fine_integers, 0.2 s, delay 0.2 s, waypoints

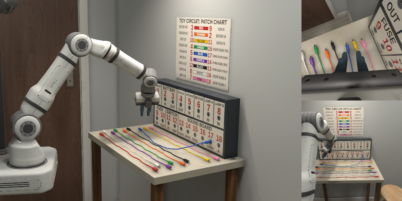R 594 286 99, -3 50 -87, 100 7 0, 22. Base. Camera 327 -1771 592, 14 97 -20, 99 -14 1
59414,28596,9851,-18581,-19830,-4928,2165,0,0,0

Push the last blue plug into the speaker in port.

58007,31110,7729,-17256,-20716,-4578,2165,-27,1,0
